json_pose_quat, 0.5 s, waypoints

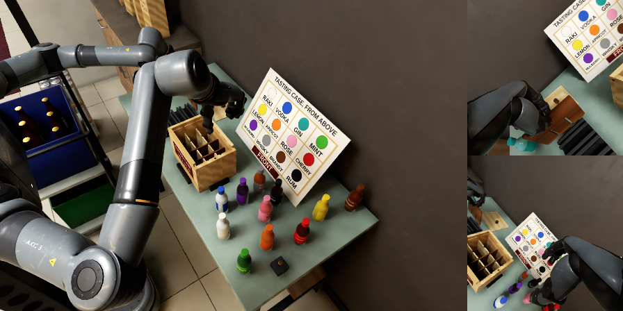R 588 -247 406, 0 0 -100, 98 22 0, 65, tips 17 5 124, 27 86 125, 6 87 125, -13 40 67. L 711 208 188, 1 1 -100, -99 15 -1, 0, tips 17 -39 123, 24 -54 124, 6 -53 124, -13 -41 59. Base. Camera 314 -705 911, 35 53 -77, 83 -56 -1
{"right": {"position": [0.588, -0.247, 0.406], "rotation": [0.001, -0.624, -0.781, 0.001], "gripper": 0.065, "thumb": [0.017, 0.005, 0.124], "index": [0.027, 0.086, 0.125], "middle": [0.006, 0.087, 0.125], "ring": [-0.013, 0.040, 0.067]}, "left": {"position": [0.711, 0.208, 0.188], "rotation": [0.008, -0.650, 0.760, 0.000], "gripper": 0.000, "thumb": [0.017, -0.039, 0.123], "index": [0.024, -0.054, 0.124], "middle": [0.006, -0.053, 0.124], "ring": [-0.013, -0.041, 0.059]}, "base": [0.000, 0.000, 0.000]}

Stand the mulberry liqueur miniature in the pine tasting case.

{"right": {"position": [0.621, -0.259, 0.319], "rotation": [0.000, -0.472, -0.882, 0.001], "gripper": 0.042, "thumb": [0.017, 0.014, 0.124], "index": [0.026, 0.075, 0.125], "middle": [0.006, 0.075, 0.125], "ring": [-0.013, 0.040, 0.066]}, "left": {"position": [0.692, 0.165, 0.234], "rotation": [0.008, -0.496, 0.868, -0.007], "thumb": [0.021, -0.065, 0.111], "index": [0.023, -0.042, 0.118], "middle": [0.006, -0.040, 0.116], "ring": [-0.013, -0.042, 0.057]}}
